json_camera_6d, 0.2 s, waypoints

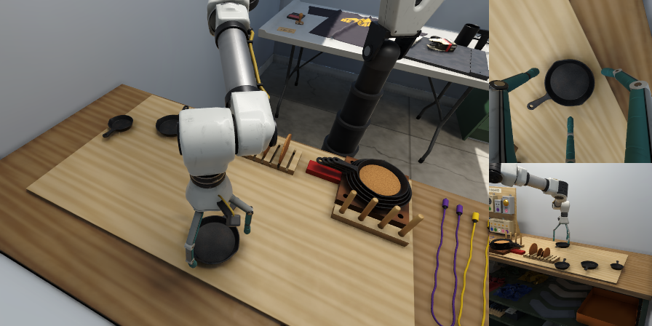R -74 159 572, -6 68 73, -99 2 -10, 144, tips 0 -79 199, 68 39 200, -68 39 200. Base. Camera 596, 6 -68 -73
{"arm": {"position": [-0.074, 0.159, 0.572], "rotation": [0.084, 0.736, -0.672, -0.995, 0.022, -0.099], "gripper": 0.144, "thumb": [0.000, -0.079, 0.199], "index": [0.068, 0.039, 0.200], "middle": [-0.068, 0.039, 0.200]}, "base": [0.000, 0.000, 0.000]}

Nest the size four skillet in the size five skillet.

{"arm": {"position": [-0.075, 0.178, 0.594], "rotation": [0.084, 0.736, -0.672, -0.995, 0.023, -0.100], "gripper": 0.145, "thumb": [0.000, -0.079, 0.199], "index": [0.068, 0.039, 0.200], "middle": [-0.068, 0.039, 0.200]}, "base": [0.000, -0.001, 0.000]}
